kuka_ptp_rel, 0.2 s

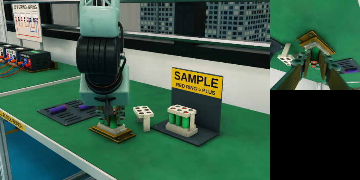R joints 75 47 140 -27 -51 -4, 330 -642 879, 50 -50 -71, 71 71 1, 26. Torso joints 153. Camera -346 -86 1231, 69 -67 -29, -70 -71 -2

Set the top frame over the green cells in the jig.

GRIP(34.8)
